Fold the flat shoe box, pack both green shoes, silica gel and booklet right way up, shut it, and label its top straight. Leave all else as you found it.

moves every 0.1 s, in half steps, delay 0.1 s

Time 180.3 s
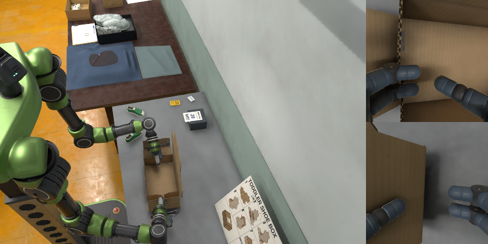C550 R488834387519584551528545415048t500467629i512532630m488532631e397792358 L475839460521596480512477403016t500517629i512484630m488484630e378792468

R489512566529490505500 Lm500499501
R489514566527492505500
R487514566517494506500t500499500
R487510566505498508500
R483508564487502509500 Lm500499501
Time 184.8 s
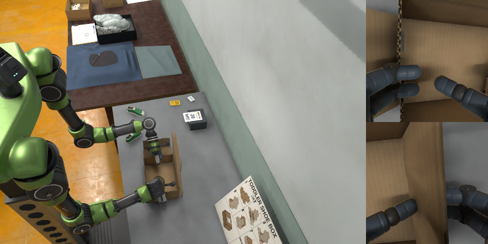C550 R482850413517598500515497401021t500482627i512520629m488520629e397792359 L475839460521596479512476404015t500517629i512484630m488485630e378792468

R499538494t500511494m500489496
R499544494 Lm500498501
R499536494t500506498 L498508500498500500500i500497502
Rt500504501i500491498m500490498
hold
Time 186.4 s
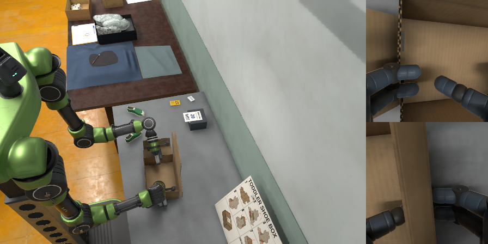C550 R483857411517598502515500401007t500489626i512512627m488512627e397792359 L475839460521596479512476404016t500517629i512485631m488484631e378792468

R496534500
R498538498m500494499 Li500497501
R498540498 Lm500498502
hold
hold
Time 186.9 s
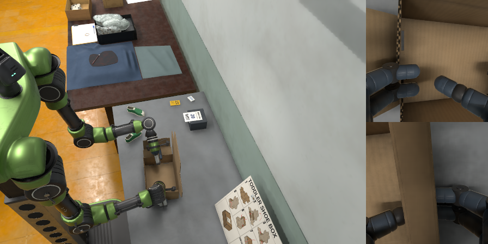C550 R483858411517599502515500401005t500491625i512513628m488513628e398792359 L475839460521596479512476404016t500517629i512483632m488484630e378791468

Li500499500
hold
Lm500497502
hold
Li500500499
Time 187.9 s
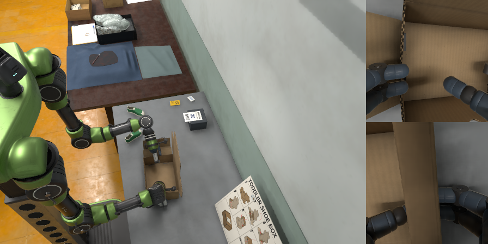C550 R483858411516599502516499401005t500491625i512513629m488513629e398792359 L474835460526595481510477403039t500527630i512472631m488471632e373792467

L495430567517496472500m500505499
L493452585512496481500i500501500
L487478602501500492500
L485496616494502501500m500501500
L482506625489504505500
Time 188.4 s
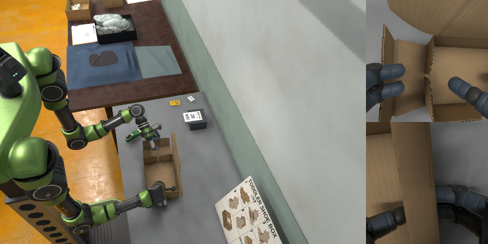C550 R483858411517599502515500401005t500491626i512513629m488513629e397792359 L473819476546588491509486401048t500533629i512468630m488467631e369792466

L482510625489506507500
L481514617489506507500
L484526592491504509500
L490546557491502511500
L495564527493502513500
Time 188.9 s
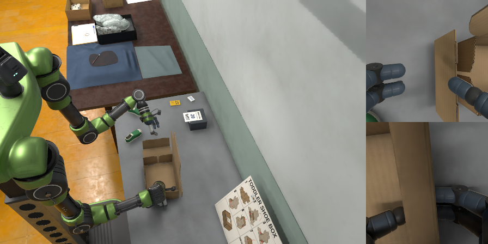C550 R483858411517599502515500401005t500491626i512513629m488513629e397792359 L469822501542589482506477403048t500533629i512468630m488468631e379791475

L497574508494502515500
L498564500495502513500
hold
L500516498
hold
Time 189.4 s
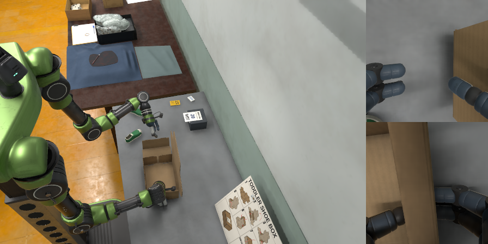C550 R483858411517599502516500401005t500491626i512512629m488513629e397792359 L469835504534591477506473404048t500533629i512468630m488468631e383790478

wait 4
L500498500
hold
hold
L500498478490502497500
L499498458479504496500
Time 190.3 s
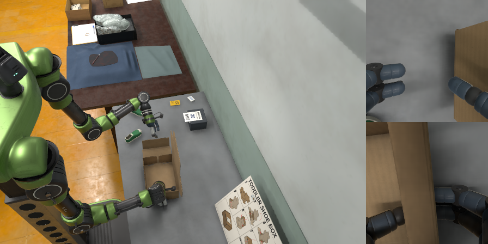C550 R483858411517599502515500401005t500491626i512512629m488513629e397792359 L469835504534591477507473404048t500533629i512468630m488468631e383790478

L502498441473506495500
L505496437471508495500
L509498437471508495500
L511500436469510495500
L513504436469510495500
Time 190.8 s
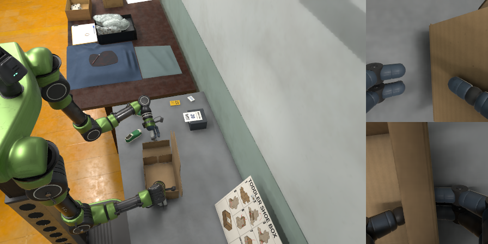C550 R483858411517599502515500401005t500491626i512512629m488513629e397792359 L470834492535584458501455411048t500533629i512468630m488468631e383790477

L513506438471510493500
L511512438473508495500
L511514436475508497500
L509514435484504502500t500501501
L509510435497500506500
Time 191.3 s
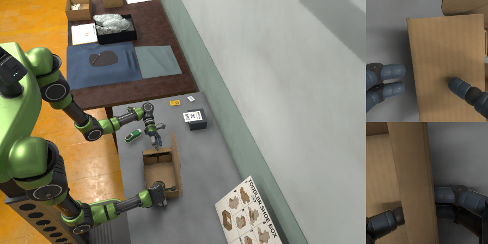C550 R483858411517599502515499401005t500491626i512512629m488513629e397792359 L473836478534573440494438422048t500533629i512468630m488468631e385790478

L505508437510496515500
L501504439520494520500
L498502446530492521500
L495504452536492520500t500496500i500504500m500505500
L494508466540492518500t500495500i500501500
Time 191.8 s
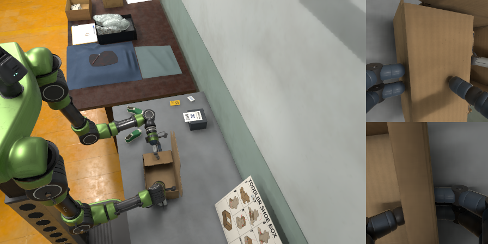C550 R483858411517599502515499401005t500491626i512512629m488513629e397792359 L474838466527581447502445417049t500534630i512468630m488468631e382791472

L498514480542492514500m500501500
L499518492543490509500t500497499i500502500m500502500
L502522500545490507500t500497498i500503499m500503499
L502526504547492507500t500497498i500504499m500504499
L500532504545492507500t500497499
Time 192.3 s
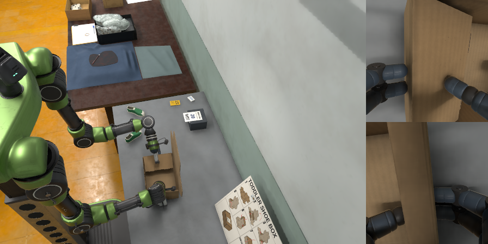C550 R483858411517599502515499401005t500491626i512512629m488513629e397792359 L473841463521595477512474404041t500529629i512470630m488471631e377792468

L501538506541494506500i500502500
L499542506533494504500t500498500i500502500m500502500
L498532504520496502500i500502500m500502500
L498518502510498501500t500498500i500502500m500502500
Lt500498500i500502500m500502500
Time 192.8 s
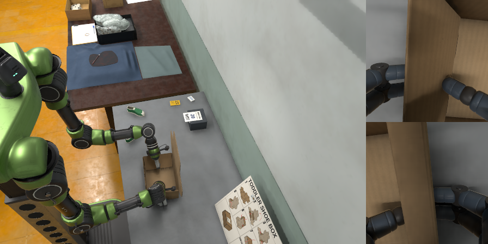C550 R483858411517599502515499401005t500490626i512512629m488513629e397792359 L473849464517598505517502402034t500525628i512474630m488475630e376792466

Lt500498500m500502500
Lt500498500i500502500
hold
R500500500500500500500 Lt500498500m500502500
Li500501500
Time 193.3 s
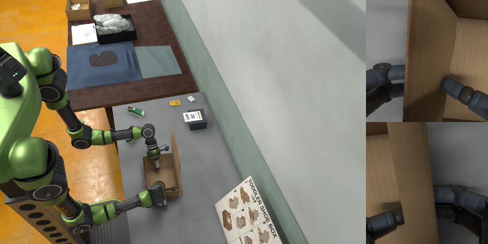C550 R483858411517599502515499401005t500490626i512512629m488513629e397792359 L473849465517598506518503402030t500524628i512476630m488476630e376792466

Rt500505498i500494498m500493498 Lt500498500
R498500500 Lt500497500i500502500m500502500
Rt500506497
Rt500507496i500494497m500493497 Lt500496499i500503499m500503499
R496506500t500510494i500491496m500490496 Lt500495498i500504499m500504499
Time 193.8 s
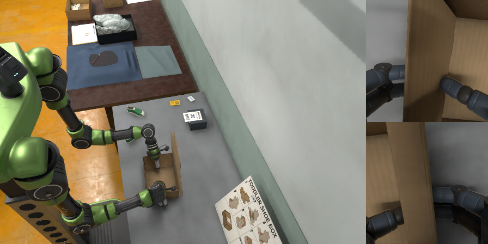C550 R483858411517599502515499401005t500490627i512512629m488512630e397792359 L473849465517598506518503402028t500522628i512477630m488477630e375792466

R496512498504500498500t500510493m500490495 L498500500t500495498m500505499
R494514499t500510493i500490496m500489495 L498500500502500500500t500494498i500505499
Lm500506499
R494514499 Lt500493497i500505499m500506498
Lt500493497i500506498m500507498
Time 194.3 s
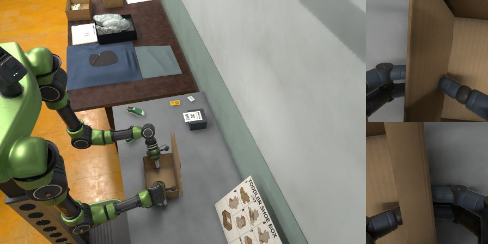C550 R483858411517598503515500401004t500491626i512512629m488512629e397792359 L473849465517598507518504402025t500521628i512478630m488479630e375792466

Lt500492496
Lt500492496i500507498m500507497
Lt500491496m500508497
Li500508498
Lt500491496i500508497m500509497
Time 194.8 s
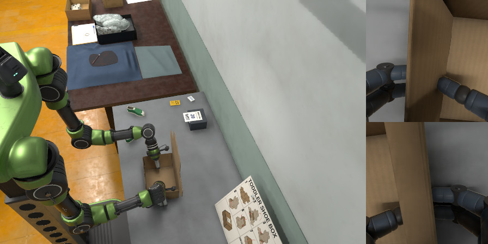C550 R483858411517598502515500401004t500491626i512512629m488512629e397792359 L473849465517598507518504402023t500519628i512479630m488479630e375792466

hold
hold
Lt500491495i500509497m500510496
L498502498
L498514500496500500500t500490494i500510496
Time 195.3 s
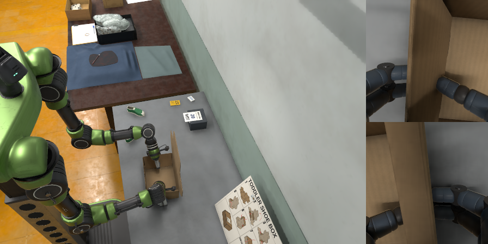C550 R483858411517598502515500401004t500491626i512512629m488512629e397792359 L473849465517598507518504402022t500518628i512480630m488480630e375792466

L498530502492500499500
L496540504
L497544506
L496536504t500493498i500509498m500510497
Lt500495501
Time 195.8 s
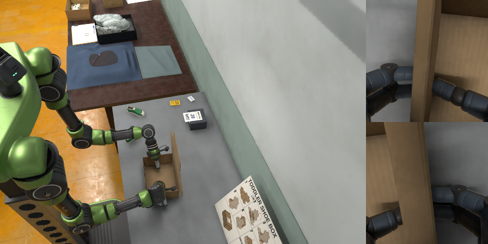C550 R483858411517598502515500401004t500491626i512512629m488512629e397792359 L473854466518598503518500402011t500512622i512484627m488484627e376792467

Li500508498m500509498
Li500508498m500509498
Lt500495499i500509498m500509498
Lt500495499m500509498
hold
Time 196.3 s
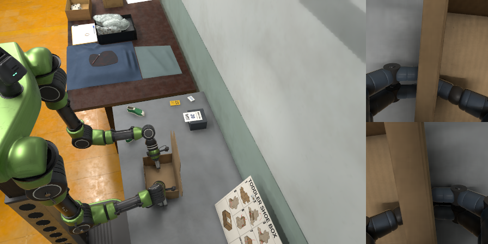C550 R483858411517598502515500401004t500491626i512512629m488512629e397792359 L473855467518598503518500402007t500510624i512486627m488486627e376792467

hold
hold
hold
L496516498
L496520502t500497500i500507498m500507498
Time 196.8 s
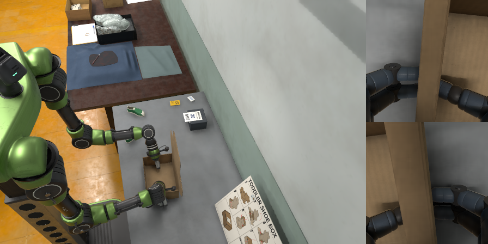C550 R483858411517598502515500401004t500491626i512512629m488512629e397792359 L473855467518598503518500402006t500510624i512486627m488486628e376792467

L496526502t500498501i500506499
L498528500t500499501i500505499
L498526498t500496500i500506499m500506499
L498528498t500495498i500505500
L498532498
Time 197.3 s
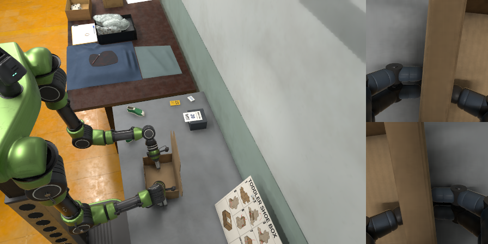C550 R483858411518598502515500401004t500491626i512512629m488512629e397792359 L473857467518598503518500402005t500510626i512488627m488488627e376792467

L496534498m500505499
L496538498
L496540498
L496540498
hold
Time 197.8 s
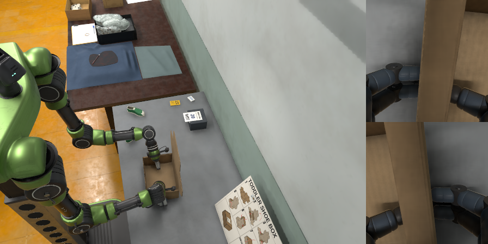C550 R483858411518598502515500401004t500491626i512512629m488512629e398792359 L473858467517598503518500402005t500509625i512488628m488488628e377792467

hold
hold
hold
hold
L496536500
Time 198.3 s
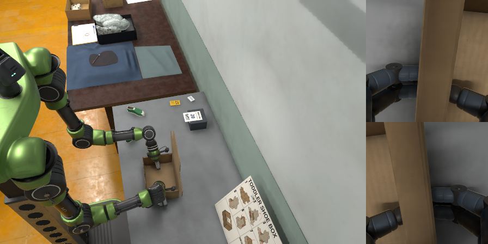C550 R483858411518598502515500401004t500491626i512512629m488512629e398792359 L473858467517598503518500402005t500509625i512488629m488488628e377792467

L502502502
L502502502500500500500
hold
hold
L502504500t500495498i500506498m500506498
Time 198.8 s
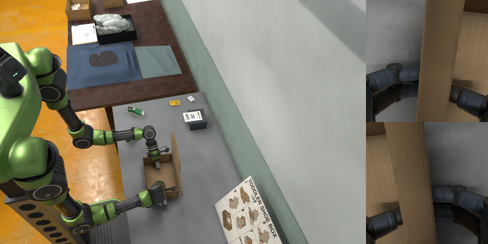C550 R483858411517598502515500401004t500491626i512512629m488512629e397792359 L473858467517599503518500402005t500510626i512488629m488488629e377792467

L500500500500500500500
hold
hold
Lt500493496i500506497m500507497
L500500500
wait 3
R496520498502498500500t500509495i500491496m500490496 L498520498t500494497m500506498
R496526496t500504498i500496498m500495498 L496536498t500497499i500503499m500503499
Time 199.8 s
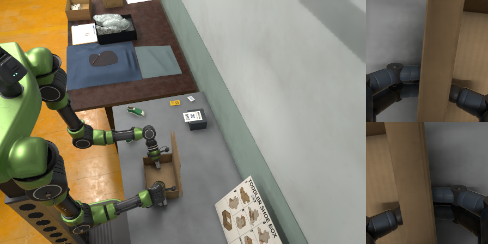C550 R483858411517598502515500401004t500491626i512512629m488512629e397792359 L473857467517599504518501402004t500510627i512488629m488488629e377792467

R496532496502496500500t500499500i500500501m500500501 L496536498498502500500t500501500i500500501m500500501
R495536494i500501500m500501500 Li500499500m500499500
R495536494t500498500i500502500m500502500 Lt500503500i500498500m500498500
Rt500497500i500502500m500503500 L496534500t500503501i500497500m500497500
Rt500493500i500505500m500505500 Lt500507501i500494500m500494500
